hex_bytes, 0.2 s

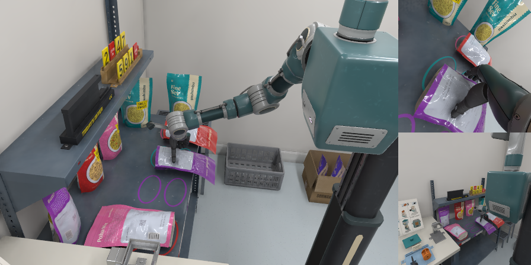R -55 795 1048, 0 100 -6, 7 6 100, 96, tips 16 -10 123, 21 102 126, 3 101 125, -13 101 122, -28 99 105. Base. Camera 850, 3 55 84, 100 -5 0

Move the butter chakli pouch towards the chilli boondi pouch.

7F88C97CE8008008000E380380E809800800800800800800800800800800800800800800800
